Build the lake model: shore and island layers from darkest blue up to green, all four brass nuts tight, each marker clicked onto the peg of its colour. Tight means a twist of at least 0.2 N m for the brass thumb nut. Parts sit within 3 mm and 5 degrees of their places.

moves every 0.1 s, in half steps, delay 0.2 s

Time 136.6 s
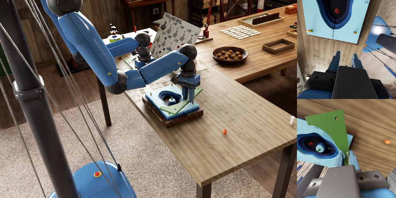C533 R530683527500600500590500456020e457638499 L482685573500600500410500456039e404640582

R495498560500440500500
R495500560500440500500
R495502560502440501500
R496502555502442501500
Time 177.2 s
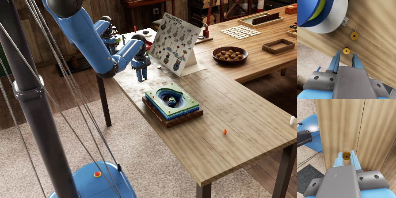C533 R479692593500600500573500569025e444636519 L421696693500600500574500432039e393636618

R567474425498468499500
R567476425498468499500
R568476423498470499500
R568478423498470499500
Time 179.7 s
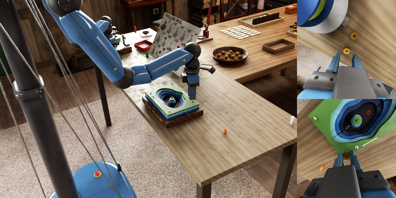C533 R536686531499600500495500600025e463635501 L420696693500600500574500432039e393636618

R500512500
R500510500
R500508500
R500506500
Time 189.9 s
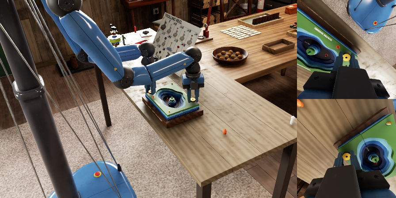C533 R537690531500600500402500519024e463635501 L487690556500600500432500573023e410638576

R500502500500600500515 L500504500500602500514
R500502500500562500509 L500504500500564500510
L500504500500522500500
hold
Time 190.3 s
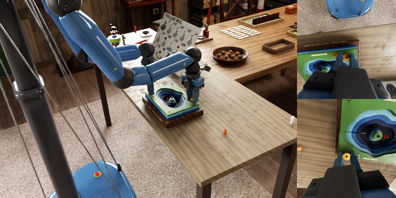C533 R537690531500600500441500581024e463635501 L487690556500600500500500600023e410638576

R500500500500492500500 L500500500500492500500
R500498500500454500500 L500498500500454500500
R500498500500412500500 L500500500500414500500
R500498500500394500500 L500500500500394500500
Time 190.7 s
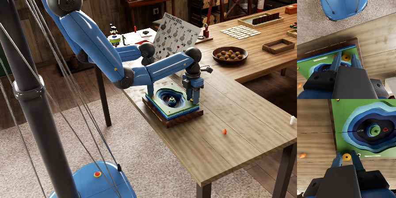C533 R537690531500600500439500579033e463635501 L487691556500600500497500600033e410638576

R500500500500390500500 L500500500500390500500
R500500500500390500500 L500498500500392500500
R500500500500392500500 L500500500500392500500
R500500500500392500500 L500500500500390500500
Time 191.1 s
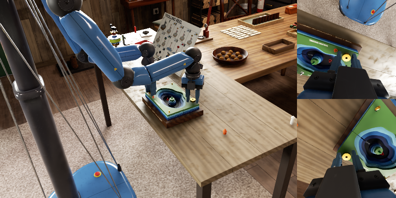C533 R537690531500600500400500500033e463635501 L487690556500600500420500560033e410638576

R500500500500390500500 L500500500500390500500
R500498500500390500500 L500498500500392500500
R500498500500392500500 L498500499500392500500
R500500500500392500500 L498500499500390500500
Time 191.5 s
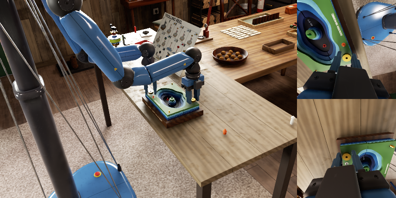C533 R537690531500600500425500434033e463635501 L487691556500600500400500491033e410638576

R500500500500392500500 L500500500500390500500
R500500500500390500500 L500498500500392500500
R500500500500390500500 L500500500500392500500
R500500500500392500500 L500500500500390500500
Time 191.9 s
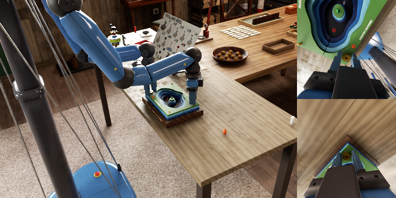C533 R537690531500600500510500400033e463635501 L487690556500600500449500414033e410638576

R500498500500392500500 L500500500498392499500
R498498499500390500500 L499498502498392499500
R497500501500390500500 L499500502500390500500
R499500502500392500500 L500500500500390500500
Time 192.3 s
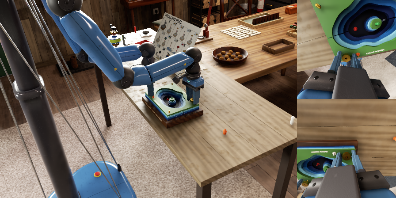C533 R537690531500600500580500441033e463635501 L487690556500600500529500404033e410638576

R500500500500392500500 L500500500500392500500
R500500500500390500500 L500500500500392500500
R500500500500390500500 L500500500500390500500
R500498500500392500500 L498498499498390499500
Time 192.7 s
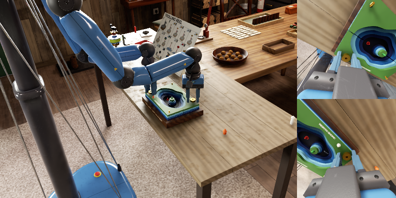C533 R537690531499600500598500520033e463635501 L487691556500600500591500458033e410638576

R500498500501392498500 L498498499498392499500
R500500500501392498500 L500500500500392500500
R498500499500392500500 L500500500500392500500
R500500500500390500500 L500500500500392500500
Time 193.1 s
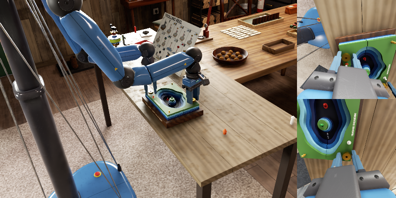C533 R537690531500600501560500580033e463635501 L487691556500600500596500529033e410638576

R500500500500398500500 L500500500500398500500
R500498500500438500500 L500498500500436500500
R500498500501478498500
hold
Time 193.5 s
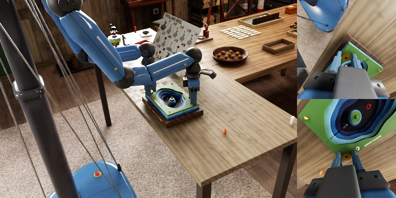C533 R537690531499600500485500599033e463635501 L487691556500600500546500589033e410638576

R498500499500502500467 L498500499500500500467
hold
hold
hold
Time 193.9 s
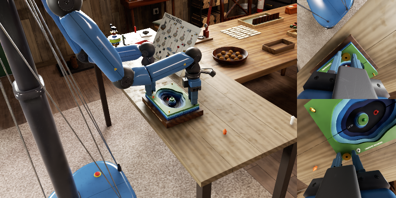C533 R537690531500600500484500599033e463635501 L487690556500600500545500589033e410638576

R500500500
hold
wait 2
R500500500500546500500 L500500500500546500500
R500500500500592500500 L500500500500594500500
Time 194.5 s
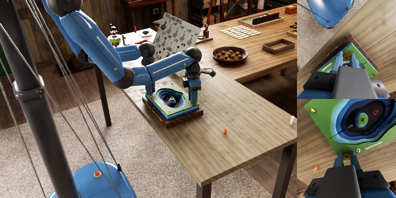C533 R537690531500600500484500599025e463635501 L487690556500600500545500589025e410638576

R500500500500606500500 L500500500500608500500
R500500500500608500500 L502500501500608500500
R500500500500610500500 L502500501500608500500
R500500500499610502500 L502500501500610500500
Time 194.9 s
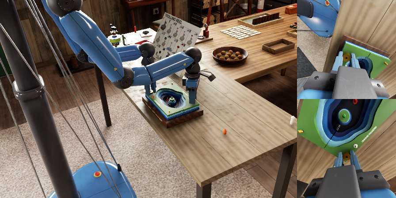C533 R537690531500600500547500588025e463635501 L487690556500600500591500543025e410638576

R500500500499608502500 L502500501500610500500
R500500500500608500500 L502500501500608500500
R500500500500610500500 L502500501500608500500
R500500500500610500500 L502500501500610500500
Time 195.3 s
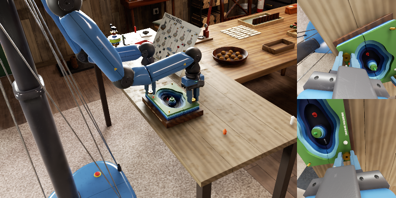C533 R537690531500600500599500514025e463635501 L487691556500600500588500452025e410638576

R500500500500608500500 L502500501500610500500
R500500500500608500500 L502500501500608500500
R500500500500610500500 L502500501500608500500
R500500500502610501500 L502500501501610498500
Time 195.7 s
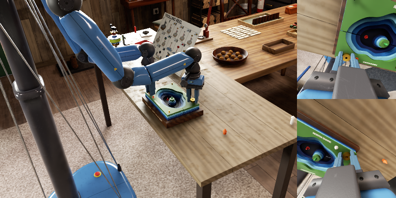C533 R537690531500600500583500444024e463635501 L487691556500600500533500406025e410638576

R500500500502608501500 L502500501501610498500
R500500500500608500500 L503500499500608500500
R500500500500610500500 L503500499500608500500
R500500500500610500500 L503500499500610500500
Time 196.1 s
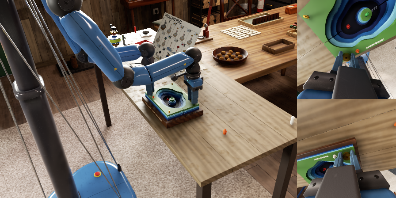C533 R537690531500600500514500401024e463635501 L487691556500600500452500412025e410638576

R500500500500608500500 L503500499500610500500
R499500502500608500500 L503500499500608500500
R499500502500610500500 L501500498500608500500
R499500502502610501500 L501500498500610500500
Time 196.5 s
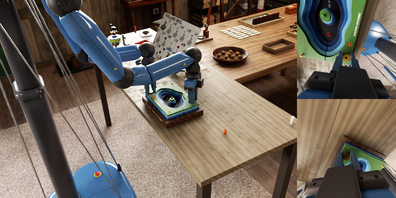C533 R537690531500600500428500430024e463635501 L487691556500600500401500487025e410638576

R500500500502608501500 L501500498500610500500
R500500500500608500500 L501500498500610500500
R500500500500610500500 L500500500500610500500
R500500500500610500500 L500500500500610500500
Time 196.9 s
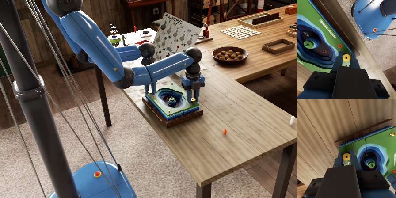C533 R537690531500600500400500496024e463635501 L487691556500600500418500557025e410638576

R500500500500608500500 L500502500500608500500
R500500500500600500514 L500502500500600500515
R500500500500562500509 L500500500500562500508
R500500500500522500500 L500500500500522500500
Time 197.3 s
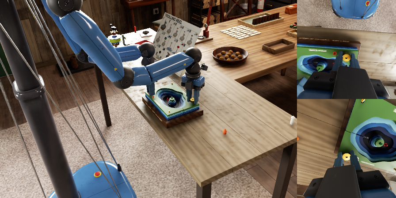C533 R537690531500600500429500571024e463635501 L487691556500600500486500599025e410638576

hold
R500500500500492500500 L500500500500492500500
R500500500500454500500 L500500500500454500500
R500500500500412500500 L500500500500412500500
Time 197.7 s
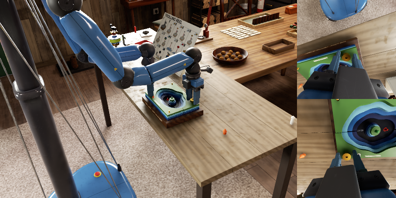C533 R537691531500600500442500581033e463635501 L487691556500600500502500600033e410638576

R500498500500394500500 L500500500500394500500
R500498500500392500500 L500500500500392500500
R500500500500390500500 L500498500500390500500
R499500502500390500500 L500498500500390500500
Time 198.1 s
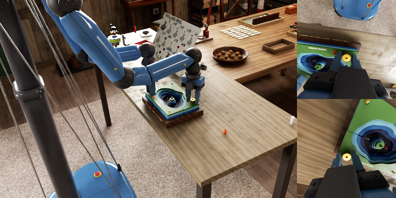C533 R537690531500600500402500521033e463635501 L487691556500600500434500575033e410638576

R497500501500392500500 L500500500500392500500
R498500499500392500500 L498500499500392500500
R500500500500390500500 L498500499500390500500
R500498500500390500500 L500500500500390500500
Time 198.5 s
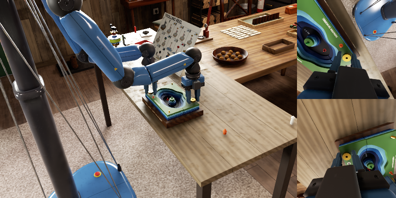C533 R537691531500600500419500441033e462635501 L487691556500600500400500502033e410638576

R500498500500392500500 L500500500500392500500
R500500500500392500500 L500498500500392500500
R500500500500390500500 L499498502500390500500
R500500500500390500500 L499500502500390500500
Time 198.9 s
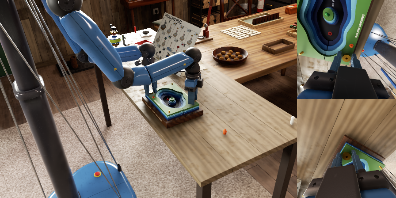C533 R537691531500600500489500401033e462635501 L487691556500600500432500427033e410638576

R500498500500392500500 L500500500500392500500
R500498500500392500500 L500500500500392500500
R500500500500390500500 L500498500500390500500
R498500499500390500500 L498500499500390500500
